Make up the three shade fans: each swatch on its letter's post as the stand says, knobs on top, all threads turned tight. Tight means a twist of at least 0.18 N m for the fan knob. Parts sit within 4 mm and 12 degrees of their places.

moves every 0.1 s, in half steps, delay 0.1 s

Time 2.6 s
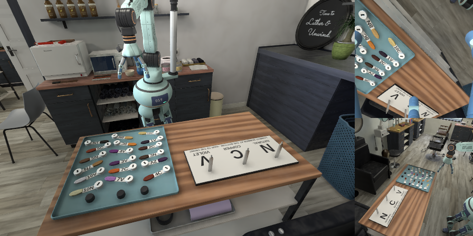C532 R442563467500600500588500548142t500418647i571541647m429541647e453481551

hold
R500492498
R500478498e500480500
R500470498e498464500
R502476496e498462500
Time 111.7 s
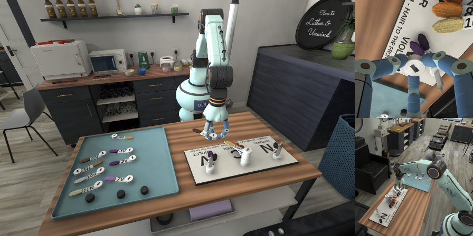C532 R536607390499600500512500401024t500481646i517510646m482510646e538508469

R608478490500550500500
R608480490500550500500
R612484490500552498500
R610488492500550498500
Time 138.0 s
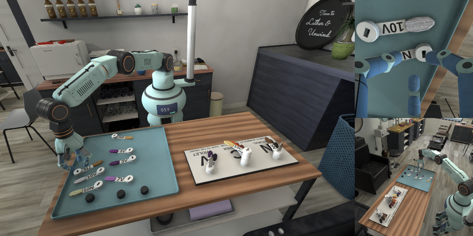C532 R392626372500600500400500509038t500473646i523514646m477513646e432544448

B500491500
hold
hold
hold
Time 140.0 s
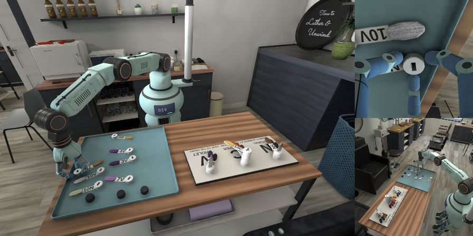C532 R389634370499600500400499509034t500475646i522513646m478513646e428551446

Rt500505500i497498500m504497500
Rt500505500i497498500m504497500
Rt500499500i497498500m500499500
Rt500508497i491494496m510494495
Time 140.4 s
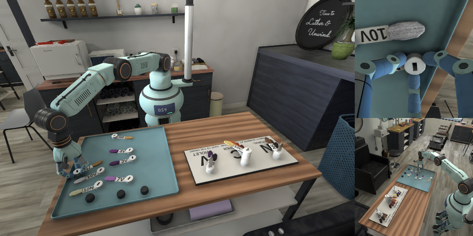C532 R389634370499600500400499509028t500479647i520512647m481511647e428551446

Rt500517491i480488488m521488487
R500498500t500519491i480488488m522487487
R500480500t500516492i481489490m520489489
R504462500
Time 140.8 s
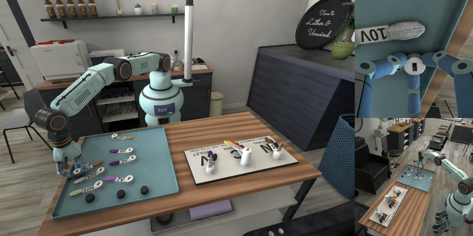C532 R389634370499600500400499509025t500481646i518511646m482510646e428551446

R516450502500496500500
R534448500500490500500i481489489
R564454501500484500500
R588466502500478500500
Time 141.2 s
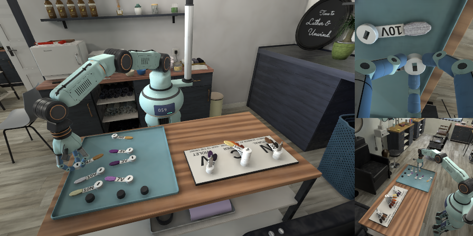C532 R395623370499600499400499504025t500481646i518511646m482510646e430542447

R600474503502476500500t500517492i480488488m521488488
R602480501502474500500t500516492i481489489m520489489
R604484501500474500500
R606484501500474498500
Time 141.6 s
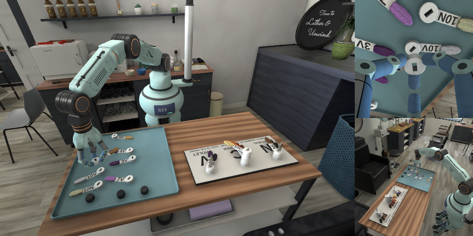C532 R416618370499600500401499485025t500481646i518511646m482510646e442528448

R602484503500476498500
R602484501500474500500
R606482501502474500500
R604482501502476498500
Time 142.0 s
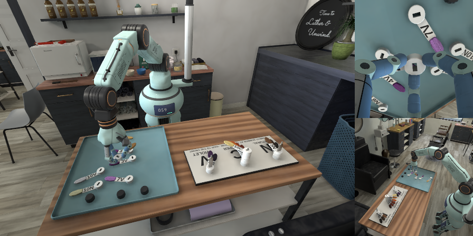C532 R439614370499600499406499466025t500481646i518511646m482511646e454519449

R606484501500474498500
R602484501500474500500
R604484501500474500500
R602482501500476498500
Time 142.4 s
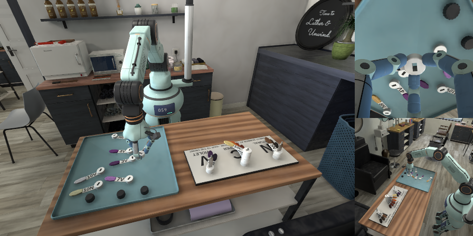C532 R462611370499600500414499449025t500481646i518511646m482511646e465515451

R606482501500474498500
R602484501502474500500
R604484501502474500500
R604484501500474498500
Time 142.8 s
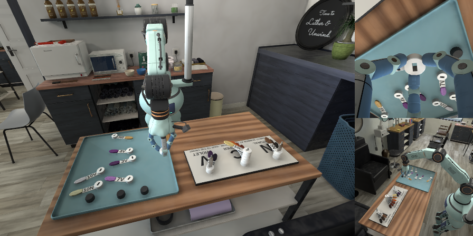C532 R485607370499600500426499433025t500481646i518511646m482511646e476514451

R604484501500476498500
R604484501500476500500
R604484501500474500500
R604484501500474500500
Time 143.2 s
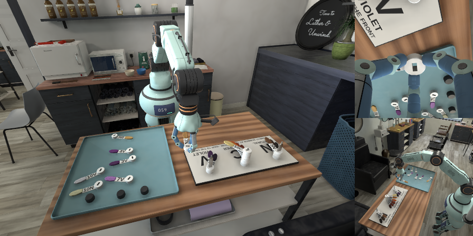C532 R508603370499600500440499420025t500481646i518511646m482511646e486517452

R600484501500476498500
R592486502500478498500
R570490500500482500500i480488488m521488488
R552492500500486500500i481489489m519489489
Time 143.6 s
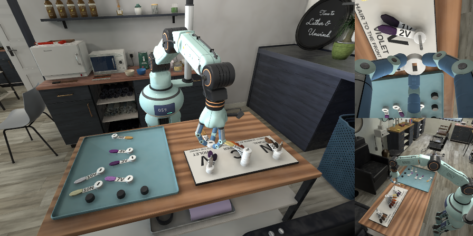C532 R528600370499600500455500411025t500481646i518511646m482511646e497524451

R528496501
hold
hold
hold
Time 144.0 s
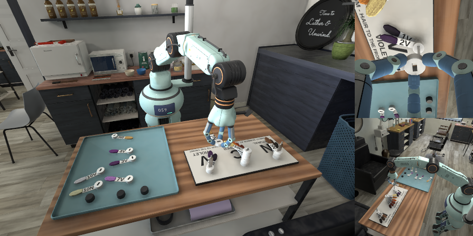C532 R534599371499600500459500409025t500481646i518511646m482510646e501528450

B500501500
B500504500
B500508500
B501513500
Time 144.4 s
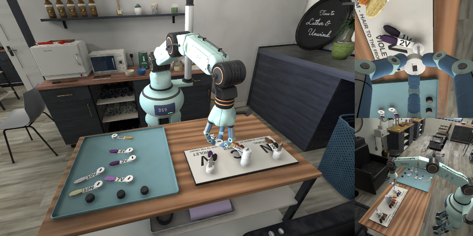C532 R534599371499600500459500409025t500481646i518511646m482510646e501528450

B501517500
B501521500
B501524500
B502528500
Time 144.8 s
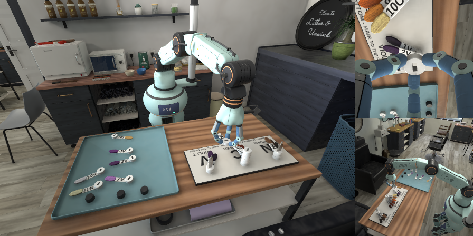C532 R542599372499600500459500409025t500481646i518511646m482510646e508528452

B502531500
B502533500
B502535500
B502536500
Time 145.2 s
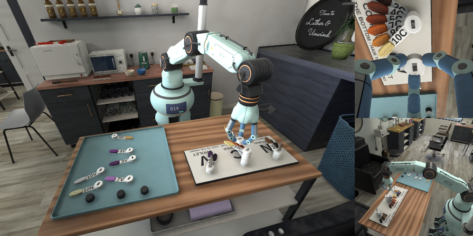C532 R556599374499600500459500409025t500481646i518511646m482510646e521528454

B501537500
B501538500
B502538500
B502537500
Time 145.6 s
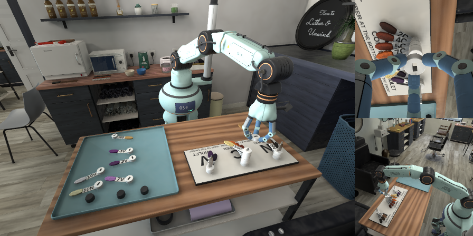C532 R572599377499600500459500409025t500481646i518511646m482510646e537528456

B502535500
B502534500
B502532500
B502531500
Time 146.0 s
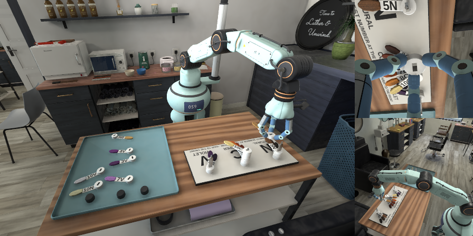C532 R587599379499600500459500409025t500481646i518511646m482510646e552528459

B501528500
B501524500
B501521500
B501517500
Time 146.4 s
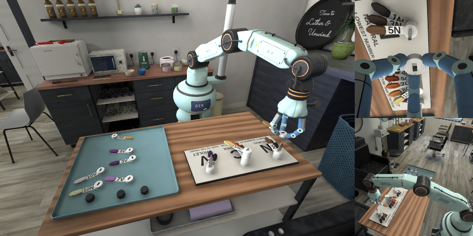C532 R599599381499600500459500409025t500481646i518511646m482510646e565528461

B501512500
B500508500
Rt500515493i481488489m519490490
hold
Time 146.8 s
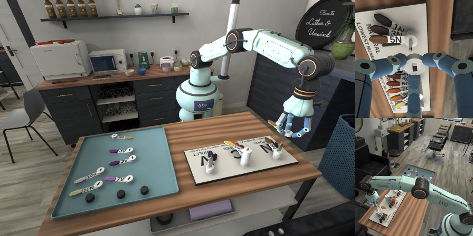C532 R604600382499600500459500409025t500481646i518511646m482510646e570528462

hold
hold
hold
hold
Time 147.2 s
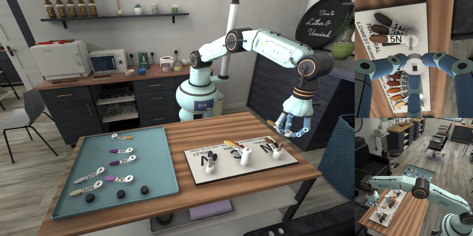C532 R603599382499600500459500409025t500481646i518511646m482511646e570528462

hold
R497516508500498500500
R495532513500496500500
R495536510500496500500
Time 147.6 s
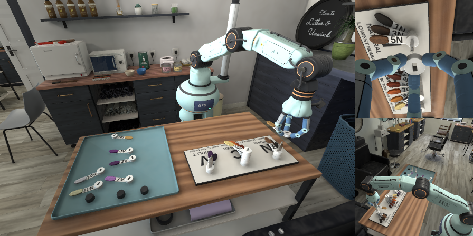C532 R603602383499600500459500409025t500481646i518511646m482511646e570527462

R498534502
R500528500
R500522500
R500516500
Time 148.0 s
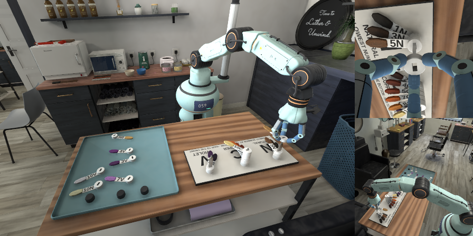C532 R603609384499600500461500408025t500481646i518511646m482511646e570527462

R500514500
R500512500
R500514500
R500514500
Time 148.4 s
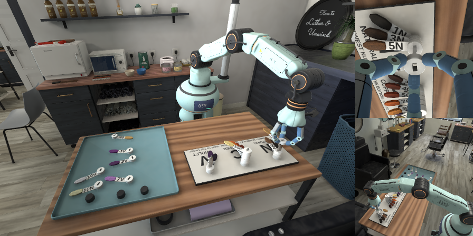C532 R603612384499600500461500408025t500481646i518511646m482511646e570528462

R500516500
R500524500
R500532500
R500534500
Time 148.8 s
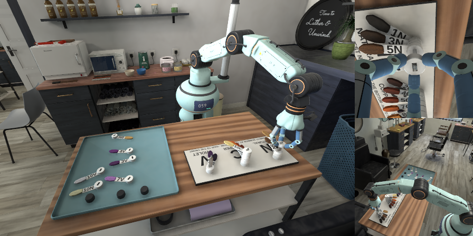C532 R603616384499600500461500408025t500481646i518511646m482511646e571530461

R500532500
R500524500
R500512500
hold
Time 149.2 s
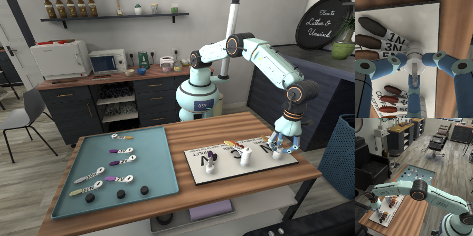C532 R603622384499600500461500408025t500481646i518511646m482511646e571533460

hold
hold
Rt500508497i490494495m510494496
Rt500499500i499500500m501500500
Rt500498500i502501500m498501500
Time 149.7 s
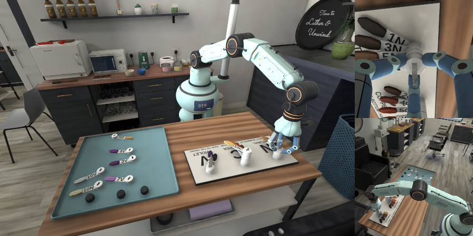C532 R603622384499600500461500408025t500481646i518511646m482511646e571533460

R500496500t500496500i503502500m497502500
R500480500i503502500m497502500
R498458502500504500500
R485436504500514500500t500497500m498501500
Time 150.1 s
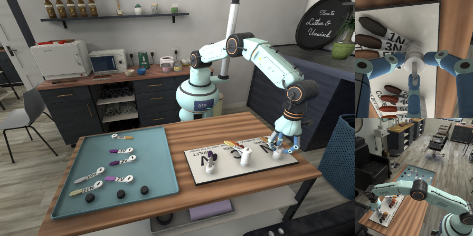C532 R603621384499600500461500408032t500477646i521513646m479512646e571532460

R467428508500524500500
R436442515500532500500i501500500
R409466520500536500500t500499500m499500500
R397484523500538500500
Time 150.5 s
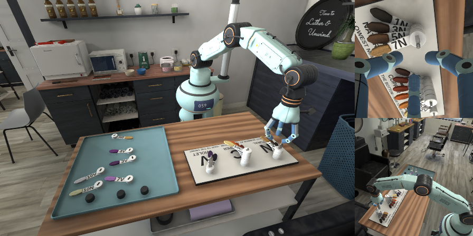C532 R595607386499600500446499416036t500474646i523513646m478513646e566520464

R393492527500538500500
R393498527500538500500
R393500527500538500500
R393500527502538500500
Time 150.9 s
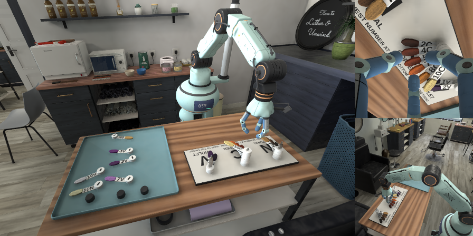C532 R572605391500600499424499435037t500473646i523513646m477513647e554507469

R393500525502538500500
R395504525500538502500
R395506525500538502500
R395508525500538502500
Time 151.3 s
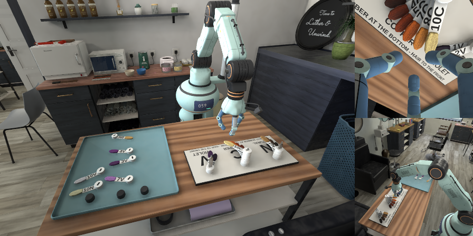C532 R549606397500600500409500459037t500473646i523513646m477513647e544501474

R393512525502538500500
R395514525502538500500
R395516525500538502500
R395516527500538502500
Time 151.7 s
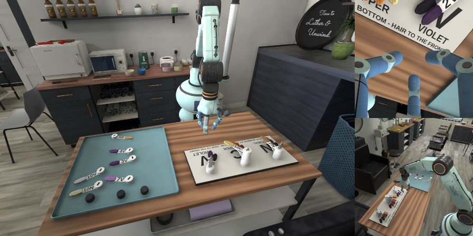C532 R526608403500600500401500487037t500473646i523513646m477513647e534498476

R393516527500538502500
R393518525500538502500
R395518525500538500500
R395516525500538500500
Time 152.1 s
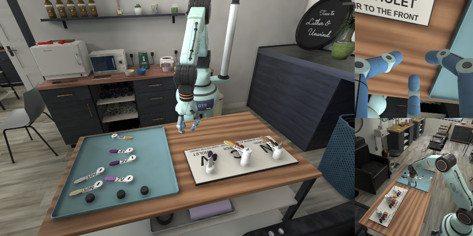C532 R503612409500600500401500516037t500473646i523513646m477513647e523498477

R395516525500536502500
R393516525500538502500
R397516525500538502500
R397516525500538502500
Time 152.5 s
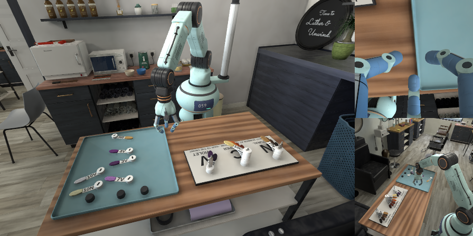C532 R479615415500600500410500543037t500473646i523513646m477513647e512501478

R393516525500538500500
R393518525500538500500
R397518525500538502500
R395516525500538502500
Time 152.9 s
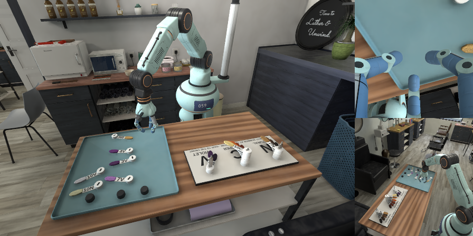C532 R457619421500600500426500567037t500473646i523513646m477513647e500507478

R395516525500536502500
R393518527500538502500
R395518525500538502500
R399516523500536500500
